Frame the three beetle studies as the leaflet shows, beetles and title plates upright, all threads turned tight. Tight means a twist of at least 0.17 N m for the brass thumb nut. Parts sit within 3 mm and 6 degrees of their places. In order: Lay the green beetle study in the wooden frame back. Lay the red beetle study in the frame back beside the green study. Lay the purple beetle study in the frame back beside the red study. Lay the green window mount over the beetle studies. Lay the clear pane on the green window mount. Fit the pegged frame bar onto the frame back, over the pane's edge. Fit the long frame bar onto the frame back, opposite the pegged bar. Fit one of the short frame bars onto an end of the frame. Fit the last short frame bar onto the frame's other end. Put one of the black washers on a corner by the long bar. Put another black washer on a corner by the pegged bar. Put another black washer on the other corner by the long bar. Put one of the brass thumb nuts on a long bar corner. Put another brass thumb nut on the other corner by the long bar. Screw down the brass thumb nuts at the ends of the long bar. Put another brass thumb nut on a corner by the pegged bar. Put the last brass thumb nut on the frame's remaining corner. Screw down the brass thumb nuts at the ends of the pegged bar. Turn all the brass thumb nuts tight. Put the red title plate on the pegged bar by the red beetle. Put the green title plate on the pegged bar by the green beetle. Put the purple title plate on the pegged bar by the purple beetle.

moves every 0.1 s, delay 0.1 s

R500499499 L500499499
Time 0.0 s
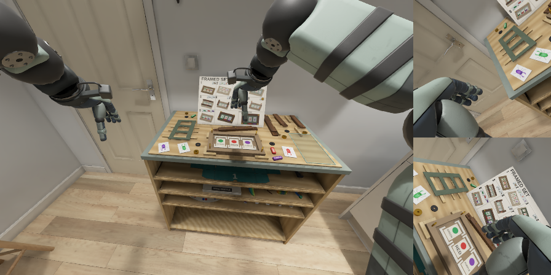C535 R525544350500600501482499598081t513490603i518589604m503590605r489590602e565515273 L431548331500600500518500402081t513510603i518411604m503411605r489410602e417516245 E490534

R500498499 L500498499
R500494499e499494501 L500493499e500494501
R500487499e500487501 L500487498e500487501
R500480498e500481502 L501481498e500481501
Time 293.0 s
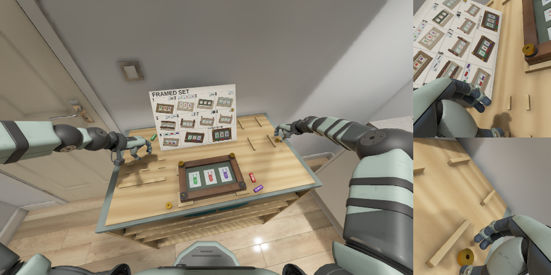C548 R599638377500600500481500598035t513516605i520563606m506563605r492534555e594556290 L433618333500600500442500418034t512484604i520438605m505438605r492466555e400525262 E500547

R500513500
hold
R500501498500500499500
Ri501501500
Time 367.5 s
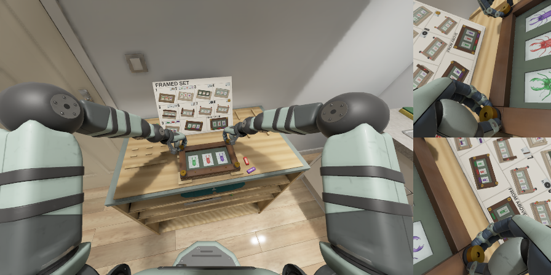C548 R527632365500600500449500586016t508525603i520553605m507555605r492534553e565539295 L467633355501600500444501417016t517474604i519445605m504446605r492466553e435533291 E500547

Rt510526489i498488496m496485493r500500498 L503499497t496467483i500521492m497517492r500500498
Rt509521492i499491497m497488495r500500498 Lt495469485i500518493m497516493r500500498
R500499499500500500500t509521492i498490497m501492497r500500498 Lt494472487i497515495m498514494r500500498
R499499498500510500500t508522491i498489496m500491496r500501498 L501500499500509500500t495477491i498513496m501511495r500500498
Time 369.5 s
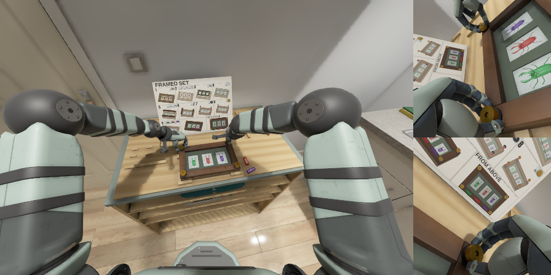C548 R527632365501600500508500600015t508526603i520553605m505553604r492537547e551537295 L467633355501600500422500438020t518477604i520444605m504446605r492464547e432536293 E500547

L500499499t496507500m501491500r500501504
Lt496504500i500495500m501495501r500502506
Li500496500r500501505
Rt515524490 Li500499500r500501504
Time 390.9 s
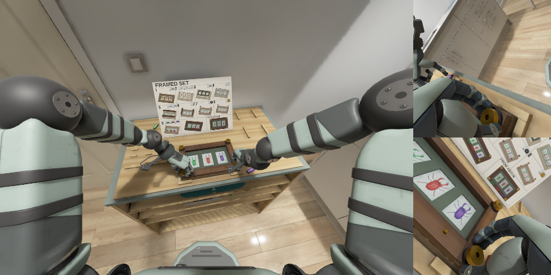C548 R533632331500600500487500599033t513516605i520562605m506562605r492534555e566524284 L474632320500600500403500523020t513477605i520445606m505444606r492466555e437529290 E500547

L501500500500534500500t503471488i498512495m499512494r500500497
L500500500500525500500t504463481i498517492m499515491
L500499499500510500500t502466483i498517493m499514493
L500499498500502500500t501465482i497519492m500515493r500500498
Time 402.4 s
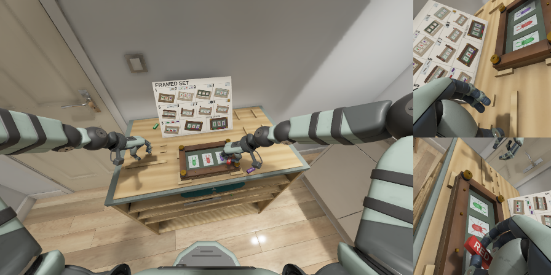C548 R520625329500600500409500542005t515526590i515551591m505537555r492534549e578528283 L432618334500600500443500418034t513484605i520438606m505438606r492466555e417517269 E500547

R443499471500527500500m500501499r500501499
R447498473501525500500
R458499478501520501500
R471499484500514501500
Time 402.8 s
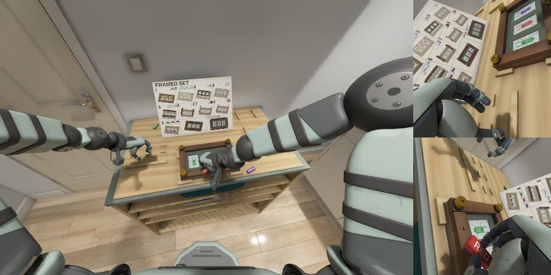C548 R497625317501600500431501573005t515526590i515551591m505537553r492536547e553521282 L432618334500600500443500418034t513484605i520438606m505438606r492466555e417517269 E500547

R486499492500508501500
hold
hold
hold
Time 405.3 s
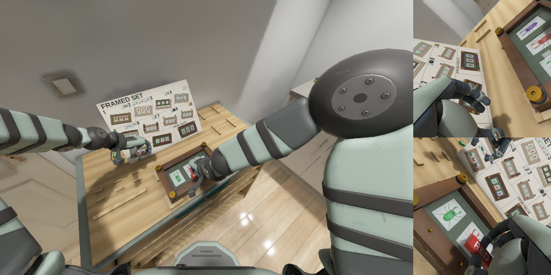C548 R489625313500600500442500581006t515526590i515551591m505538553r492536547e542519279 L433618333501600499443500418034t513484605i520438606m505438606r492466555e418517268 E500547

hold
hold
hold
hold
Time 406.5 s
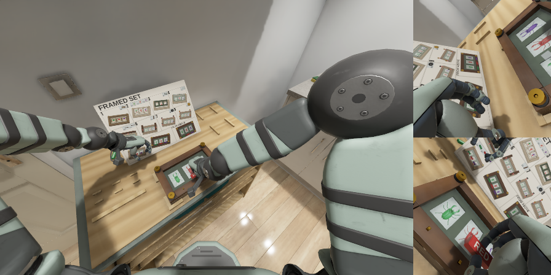C548 R489625313500600500442500581006t515526590i515551591m505538553r492536547e541519280 L432618334500600500443500418037t513488605i519433607m505444602r492466555e417517269 E500547

Lt500516497i495487497m501510473
hold
Lm501501495
Lm500499496
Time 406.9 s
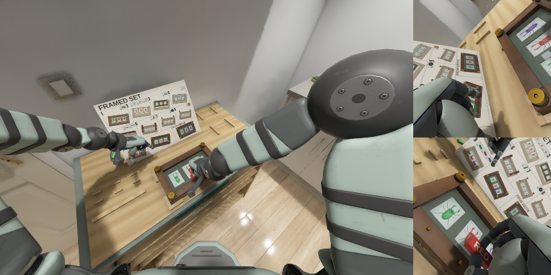C548 R489625313500600500442500581006t515526590i515551591m505538553r492536547e541519280 L432618334500600500443500418058t513509604i513413605m505464566r492466555e417517269 E500547

Lt500501500m500499497
hold
hold
hold
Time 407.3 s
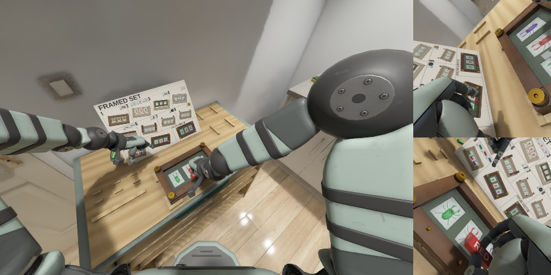C548 R489625313500600500442500581006t515526590i515551591m505538553r492536547e541519280 L432618334500600500443500418061t513511603i513411604m505463563r492466555e417517269 E500547

R503510499 L493499487504506501500t500493502i500502501
R506518500 L484499474508513502500t500490499i500506501
R505514499 L475499461511520503500t500488496i500509499
R502504499500501501500 L469500451514525505500t500489490i500510494e477499472
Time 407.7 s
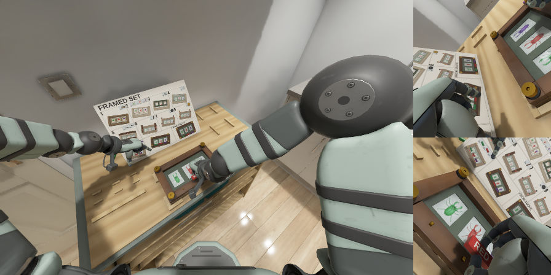C548 R490629313500600500442500581006t515526590i515551591m505538553r492536547e540521282 L429618329499600505436503424055t513506604i513414605m505463562r492466555e413517265 E500547

R500500498 L466500445516527507500t500490488i500510490e490497482
L465499446516527509500t500490490i500510488e501498497
L465499455515526510500t501490494i501510491e504502509
L464500466513523511500t501490497i501510495e499508514
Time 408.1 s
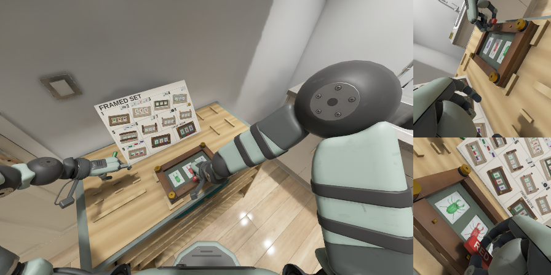C548 R490631314500600500442500582006t515526590i515551591m505538553r492536547e541523284 L415618309496596528412510454034t513492593i513428596m505463562r492466555e409516257 E500547

L463501482510518510500t500495499i500504500e491511510
L462500497507514508500t500492499i500504499m500500499r500500499
L462500516505509505500t500502500i500501500m500501500r500500501
L463500532503504503500t501500500i500504500m500501500
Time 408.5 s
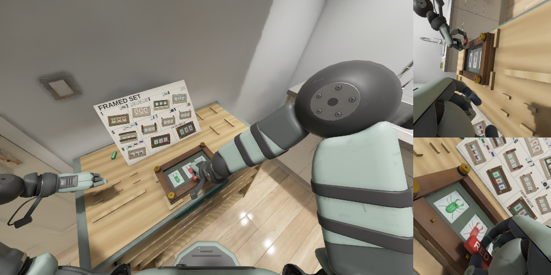C548 R490631314500600500442500582006t515526590i515551591m505538553r492536547e540523283 L399618301493589544402502481021t513483590i513436592m505463562r492466555e405520260 E500547

L465500544t500501500m500500501r500500501
L466500550500500501500t500498500i500501500
L470503551t501491498i502510496m500499498r500500498
L476508550t500499500i500501500m500500499r500500499
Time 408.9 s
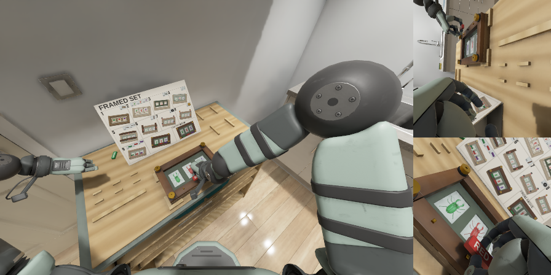C548 R490631314500600500442500582006t515526590i515551591m505538553r492536547e541523283 L384619318493588546401500485018t514482590i514440592m505464563r492466556e395530262 E500547

L485515548501500500500t500498499i500503499e481546514
L494522546t500503501i499496502m500500501r500500501e487548518
L503528543e496546522
L511532538t500502501
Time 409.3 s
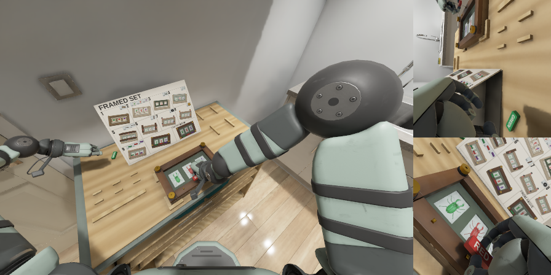C548 R490631314500600500442500582006t515526590i515551591m505538553r492536547e541522283 L376625338494588546401501485014t514479590i514443591m505464562r492466555e388548268 E500547

L513528529
L511520519i500499500
L507510509
L504503502
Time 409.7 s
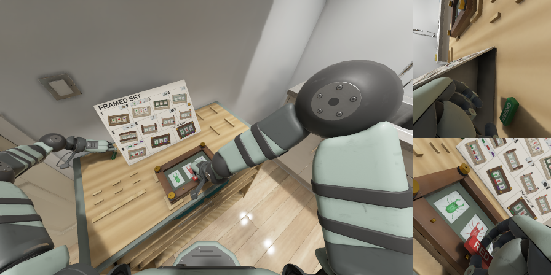C548 R490631313500600500442500582006t515526590i515551591m505538553r492536547e541522283 L379636351493588546401500485017t514481590i514441592m505463562r492466556e389563276 E500547

hold
hold
hold
hold
R502499500 L503498498
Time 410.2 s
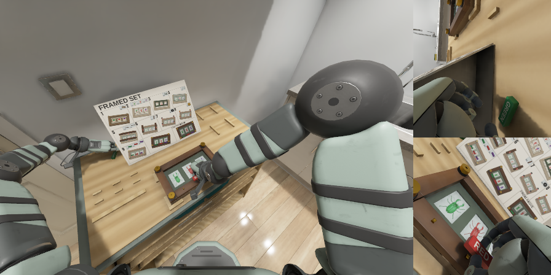C548 R490631313500600500442500582006t515526590i515551591m505538553r492536547e541522283 L380637353493588547401500485017t514481591i514440592m505463562r492466556e389564277 E500547

R502500500 L503497498
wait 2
R501499499
hold
R501503498501499500500 L501503498
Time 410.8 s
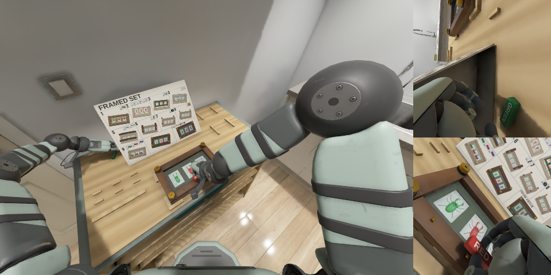C548 R491631314500600500442500582006t515526590i515551591m505538553r492536547e541523283 L380637352493588547401500485017t514481591i514440592m505463562r492466556e389564277 E500547

R501511497504498500500 L500509496
R500514498504498500500 L499514495500500499500
R500510499503499500500 L500517496
R500505500 L500516497
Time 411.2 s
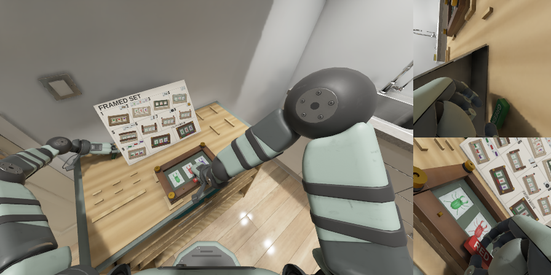C548 R490635314500600504440497580006t515526590i515551591m505538553r492536547e539525285 L380642352494588546401501485017t514481591i514440592m505463562r492466556e388567277 E500547

R501502500 L502511498
R502502500 L502506498
R502502499
R501502499
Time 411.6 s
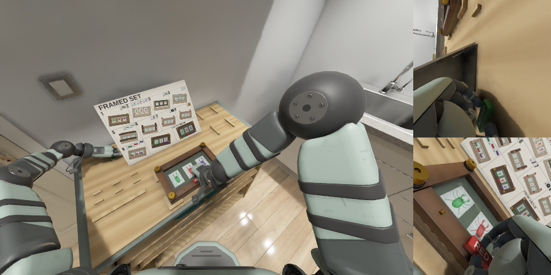C548 R491636314500600505440496580006t515526590i515551591m505538553r492536547e538527286 L380646351494588547401501485017t514481590i514440591m505463562r492466556e388571277 E500547

hold
hold
hold
Rt500505498i501494497 Lt500498500i500502500
Rt500502499i500498499 L502501498499501501500t501495500i501505500
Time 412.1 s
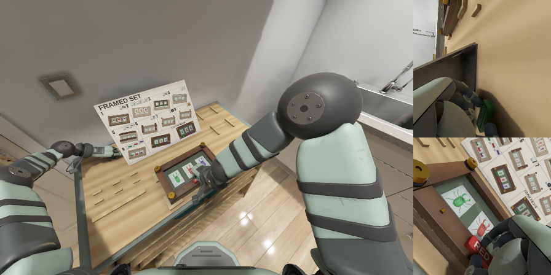C548 R490637314500600505440496580005t515526590i515551591m505538553r492536547e538527287 L379646352494588547401501485017t514481590i514440591m505463562r492466556e388572277 E500547

Rt500499500i500501500
L501501498500500500500
Rt500499500i500501500 Li500505500
R500498499t500499500i500501500
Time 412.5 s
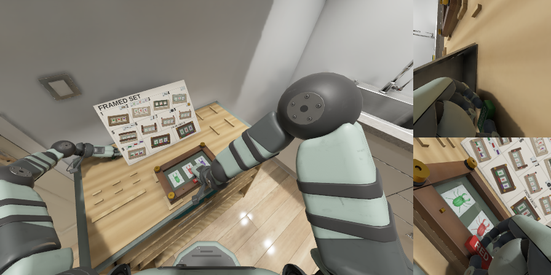C548 R490637314500600505440496580007t515525590i515552591m505538553r492536547e537527286 L380646352494588547401501485011t514477590i514443591m505463562r492466556e388572277 E500547

R500493499t500496501i500503500 Lt500498500i500505500
R502488500t499493501i499507500m500499503r500499502 Lt500498500
R507485503t499495500m500499506r500499504 Lt500497500i500505500
R515485508500499500500m500499506r500498505 L500500498
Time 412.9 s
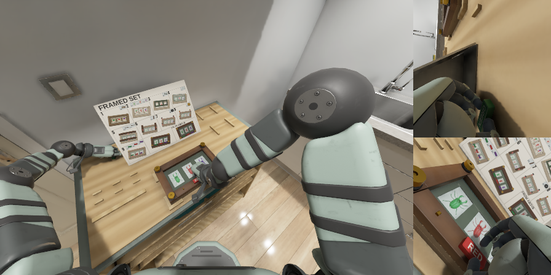C548 R490634314500600505440496580012t515522591i515555591m505537553r492536547e538525285 L380646352494588547401501485009t514475590i514445592m505463562r492466556e388572277 E500547

R530491516499497500500m500500505r500499505 L500494498t500497500i500505500
R543496524499495500500m500500504r500499504 L500486498i501505500
R550500528499495500500r500500503 L502471499t500500499i500501499
R553500528499495500500m500500502 L503458498t501497498i501504497m500500498r500500498
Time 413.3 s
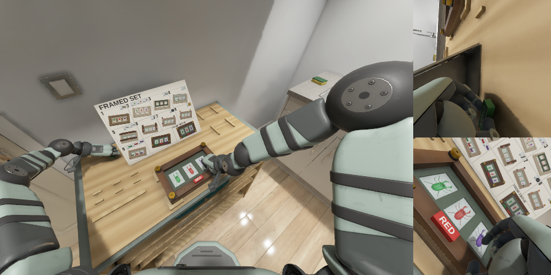C548 R505630322500600504437497577016t514519590i514560591m505536561r492534554e554523285 L380643351494588546401501485006t514474591i515448593m505463562r492466556e389570277 E500547

R553500527499494500500 L504447496t501494496i501507495m500500497
R550501526500494500500r500500501 L505444492499502500500t501493497r500500497
R542506523499492500500 L511453483498508501500t501492497m500500497
R533512518499489499500 L519467472496515501500i501507497m500500497r500500498
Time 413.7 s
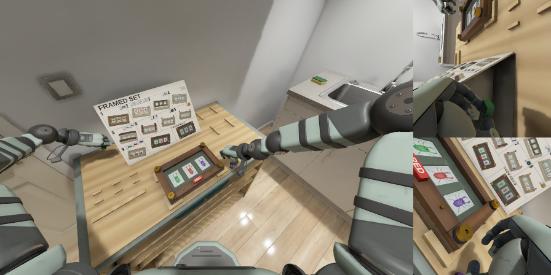C548 R525631334499600503431498572016t514519590i514560591m505537562r492534555e574528285 L381622350495588546401501488005t515474590i515449591m505463560r492466553e389555274 E500547

R520517511499488499500 L527482460496521501500r500500498
R509517504499489500500 L534493451496526500500m500500497r500500498
R503511500499493500500 L537498446496528500500
L538499445497529500500m500500498r500500498e521473502
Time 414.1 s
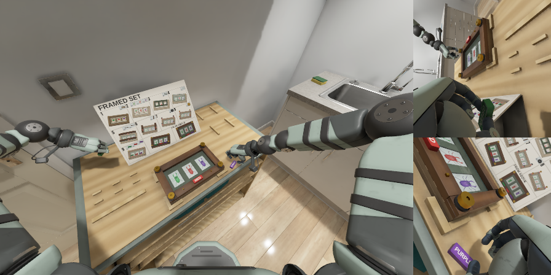C548 R532637338500600501421499561016t514519590i514560591m505537562r492534556e580535288 L391615335506591542401499514005t515473590i515449591m505463557r492466551e392541270 E500547

L539499446499529499500m500500498r500500498
R500499499500500500500 L541500449500528498500
L545500457501525498500
L549501465501522498500m500499499r500499499e542480515
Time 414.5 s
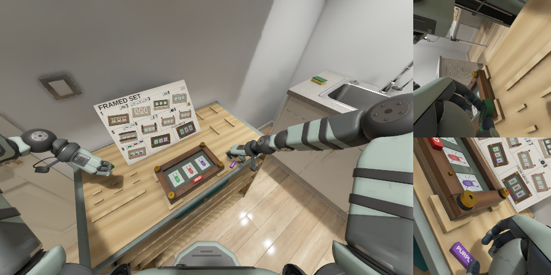C548 R532637338500600500419500559016t514519590i514560591m505537562r492534556e580535289 L407615313522591535415500552005t515473590i515449591m505463554r492466549e404529273 E500547

L554501475501517498500e541482510
L558500483501513499500e541485509
R501499498 L561500491501510499500
L564500498501507499500r500499499
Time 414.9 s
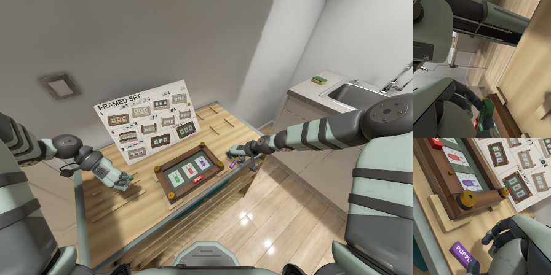C548 R532638338500600500419500559016t514519590i514560591m505537562r492534556e579536289 L432615302533590530432500573006t515473590i515449591m505462553r492465548e422521277 E500547

L565501501500505499500
L565501502501505499500
L562503502501505499500
L556507501501505499500
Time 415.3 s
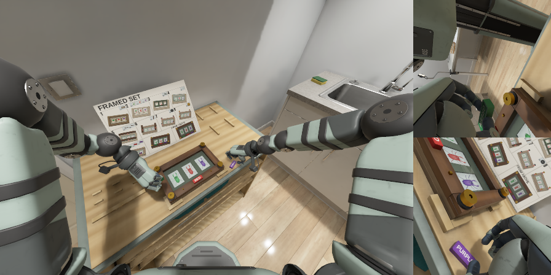C548 R532638338500600500419500559016t514519590i514560591m505537562r492534556e579536288 L459616303536589528438500579006t515473590i515449591m505462553r492464547e439518279 E500547

L543519500
L528530500501502499500
L513532500
L503526499
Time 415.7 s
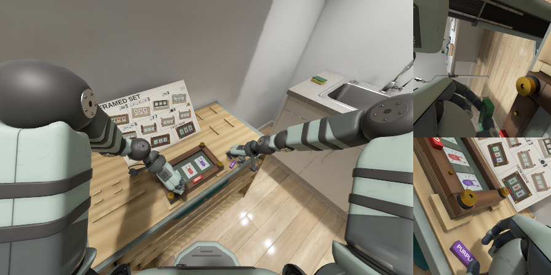C548 R532638338500600500419500559016t514519590i514560591m505537562r492534556e579536289 L476625303538589527442500581006t515473590i515449591m505462553r492464547e449522284 E500547

L499515499
hold
hold
hold
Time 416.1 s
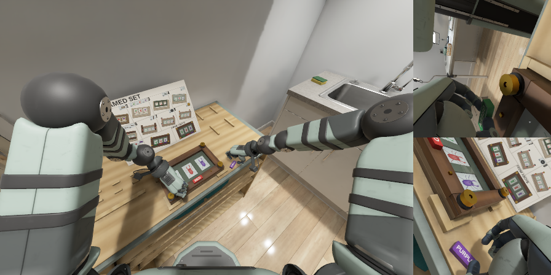C548 R532638338500600500419500559016t514519590i514560591m505537562r492534556e579535288 L476630303538588527442500581006t515473590i515449591m505462553r492464547e450528289 E500547

L500499499
hold
R499499499 L499500499
R498499499 L498500499
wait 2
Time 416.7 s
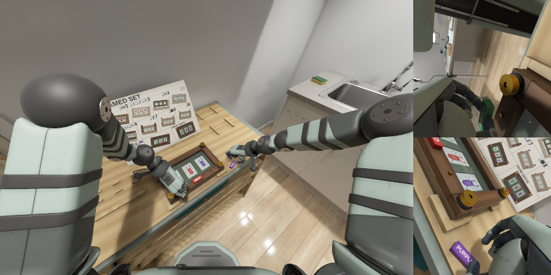C548 R531638338500600500419500559016t514519590i514560591m505537562r492534556e579535288 L476630303538588527442500581006t515473590i515449591m505462553r492464547e450528289 E500547

hold
R499510499 L500503500502502497500
R499520499501500501500 L499506500503503495500
R499522499 L499508500502502495500
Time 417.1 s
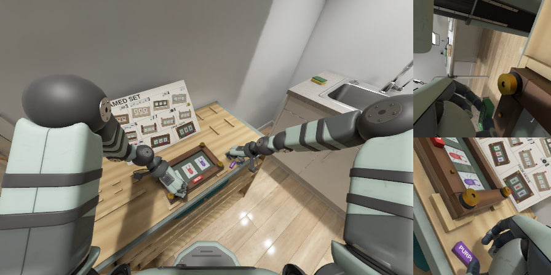C548 R531641338500600500419500559016t514519590i514560591m505537562r492534556e578537290 L476631304541587528443500582006t515473590i515449591m505462553r492464547e449528290 E500547

R500517499 L500508500502501497500
R500509499 L500507499
L500505499
L501503499500500500500
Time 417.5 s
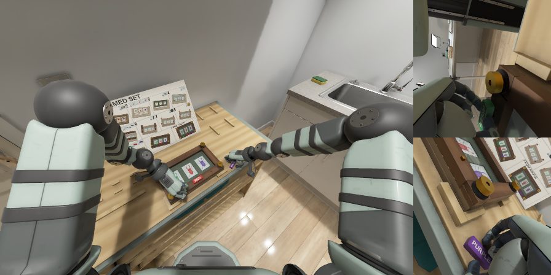C548 R531646338499600501419499559016t514519590i514559591m505537562r492534556e579542292 L476634304544585529444500583006t515473590i515449591m505462553r492464547e447532292 E500547

hold
L501502499
Ri500500501 L500503499
hold
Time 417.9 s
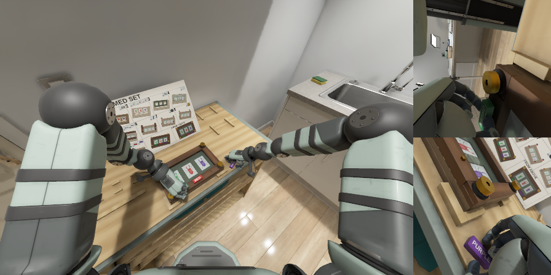C548 R531646338499600501419499559016t514519590i514560591m505537562r492534556e579542292 L476635304544585529444500583006t515473590i515449591m505462553r492464547e448533293 E500547

hold
hold
R500500499500501499500t500503500i500497500 Lt500496498i501504499
R500501499t501505500i501495500 Lt500499500i500501500
Lt500501500i500499500
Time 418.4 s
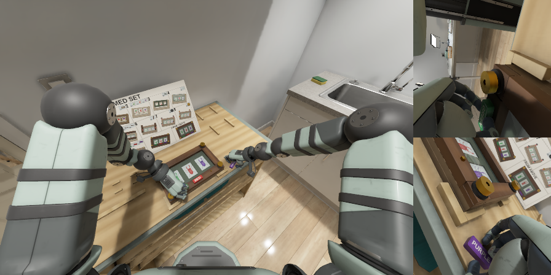C548 R531646338499600501419499559016t514519590i514560591m505537562r492534556e578542292 L476636304544585529444500583006t515473590i515449591m505462553r492464547e448533293 E500547

Ri501495500
Ri500495500 L500499498t500502500i500499500
Rt500501500 L500498498i500499500
Rt500502500i500496500 L500493499t499506500i499494499
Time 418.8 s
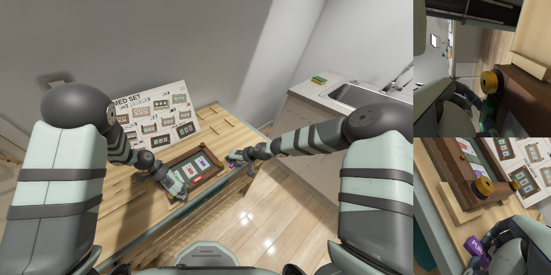C548 R531646338500600501420499560009t515524590i515554591m505537562r492534556e578542292 L476636304544585529444500583008t515475590i515447592m505462553r492464547e448533293 E500547

Rt500503500i501496500 L499487500t499506500i499493500m500501504r500501504
Rt500503500 L495483502497495500500m500502506
R501500498t500499500i500499500 L490483506492489499500t500502500m500501506r500501505
R500495498t500502499i500497499m500500499r500500499 L481486513486479499500m500500505r500501505
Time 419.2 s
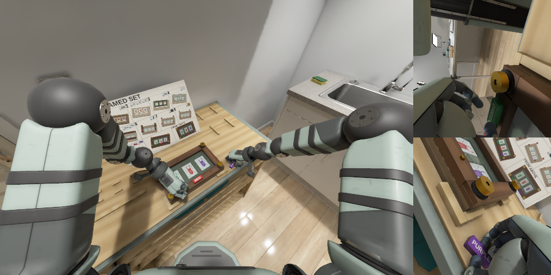C548 R531646338500600501420499560006t515526590i515552591m505537562r492534556e578542292 L475632304544585529442502582016t514481590i514441591m505463556r492465550e446530291 E500547

R500488499t501505497i501494497m500500497r500500497 L473489519482470499500m500500504
R499476500t501507497i501493497 L469490520480465500500
R498468498t501508497i501493497m500500497e505481486 L469490520480463501500r500500501
R493463495500502500500m500500497r500500498e502477484 L469491520482462502500r500500501
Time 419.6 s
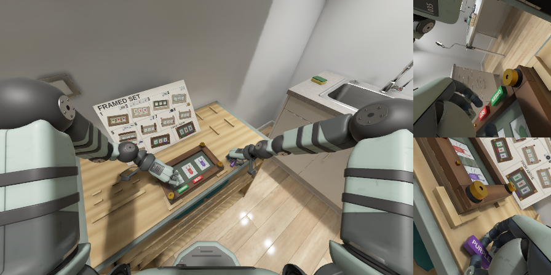C548 R531642338500600501420499560005t515526590i515551591m505537560r492534553e579538290 L465627311535591523416519551017t514481590i514440592m505464562r492466555e432529288 E500547

R485464491500504501500r500500498e494476485 L470491520483461503500
R471477485500509500500m500500497r500500498 L470491521484461504500
R458492479500514500500r500500498 L470491522486461504500e496488487
R453502476499516499500 L469491522488461505500
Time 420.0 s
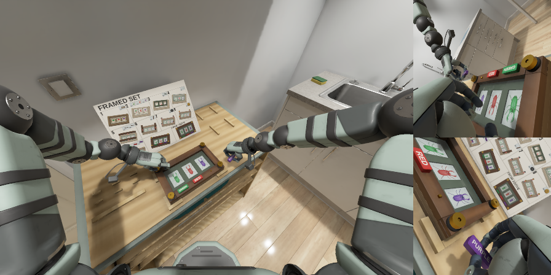C548 R525629335499600501424499565005t515526590i515551591m505537557r492534551e576528284 L452623320521597514403522493017t514481590i514440592m505464562r492466556e422526283 E500547

R455505477499515500500i501492496m500500498r500500498 L469491521489460506500
R465504481500512500500 L472491519490462507500
R477502486500508500500 L475491517492465507500
R489501492500504500500m500501498r500501499 L482493513495473506500
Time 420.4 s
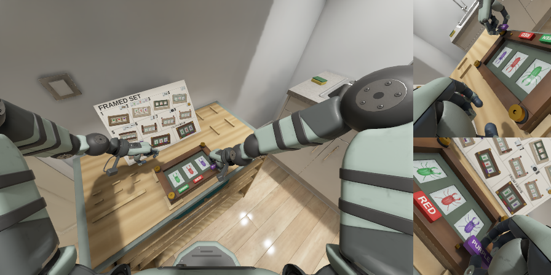C548 R509630327500600500438500578005t515526590i515551591m505537555r492534549e559524286 L440620328509599506418511445017t514481590i514440592m505464562r492466556e425520277 E500547

L488495509497481505500
L494497505499490503500
hold
Rr500501499
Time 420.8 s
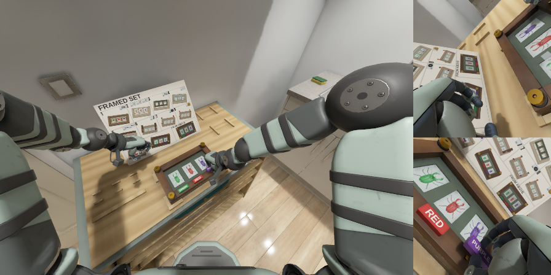C548 R504631324500600500442500581005t515526590i515551591m505538553r492535548e554524286 L432618333501600500442501419017t514481590i514440592m505464562r492466556e431517276 E500547

hold
hold
hold
R502499499 L502500498
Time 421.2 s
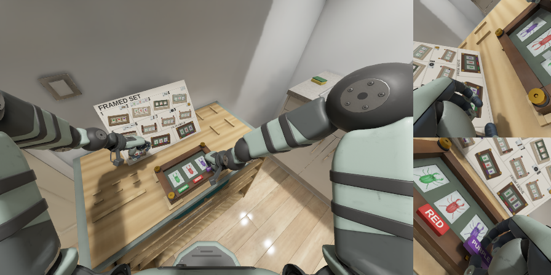C548 R504631324500600500442500581005t515526590i515551591m505538553r492536547e554524286 L432618334500600501443501418017t514481590i514440592m505464562r492466556e431517276 E500547

L502500498
hold
hold
R502507498502499502500
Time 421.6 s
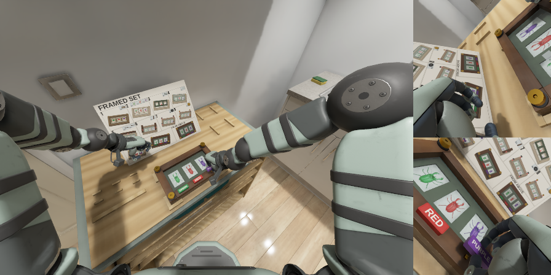C548 R504631324500600500442500581005t515526590i515551591m505538553r492536547e554524286 L432618333500600501442501418017t514481590i514440592m505464562r492466556e431517276 E500547

R502514498503498503500
R502513499
R502507500
R501503500
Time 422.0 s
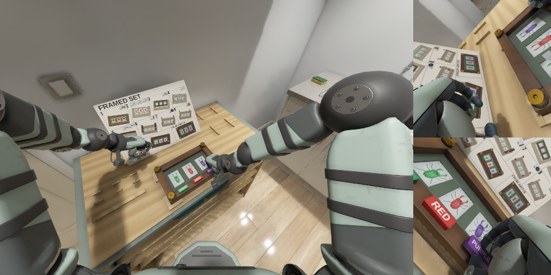C548 R504635324498600502440497580005t515526590i515551591m505538553r492536547e555527289 L432618333500600501442501418017t514481590i514440592m505464562r492466556e431517275 E500547

R500502500
R500502499
R500502499
R501502499
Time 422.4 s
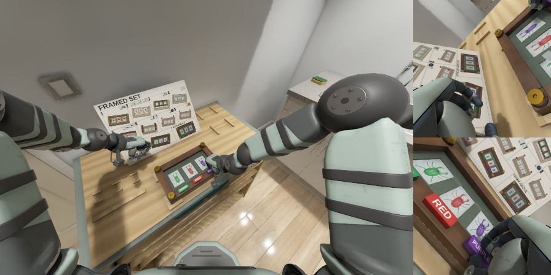C548 R505636324498600502440497580005t515526590i515551591m505538553r492536547e555529290 L432618333500600501442501418017t514481590i514440592m505464562r492466556e431517276 E500547

hold
hold
hold
Rt500504498i501496498
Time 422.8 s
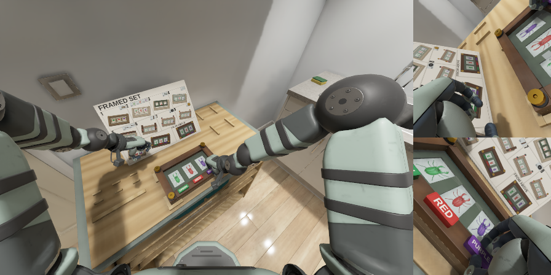C548 R505637324498600502440497580005t515526590i515551591m505538553r492536547e555529290 L432618333500600501442501418017t514481590i514440592m505464562r492466556e431517276 E500547

Rt500499500i500499500
Ri500501500
Rt500499500
Rt500499500i500502500
